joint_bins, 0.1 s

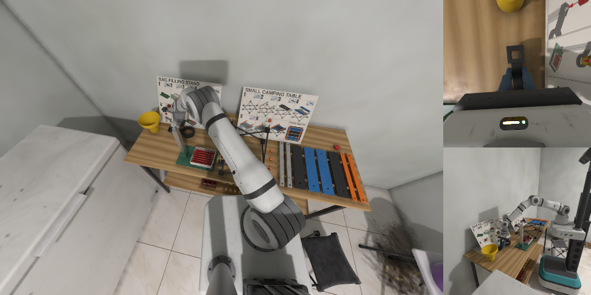R joints -34 66 66 25 36 115, 637 458 36, 6 34 -94, 99 -17 0, 21. Torso joints 511. Base. Camera -5 151 790, 55 0 -83, 1 -100 0

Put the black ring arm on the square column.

128 117 137 127 129 129 2 128 128 128 128
